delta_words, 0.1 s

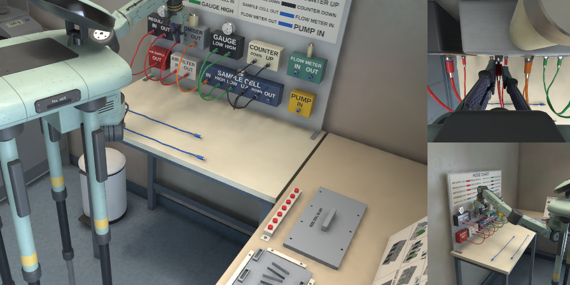R -92 712 1910, 14 96 25, 87 0 -50, 11. Base. Camera 984, 4 54 84, 100 -8 0

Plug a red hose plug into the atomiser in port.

R right 10 down 3 away 15 tipaway 2 tipright 1 close 11 B500500500
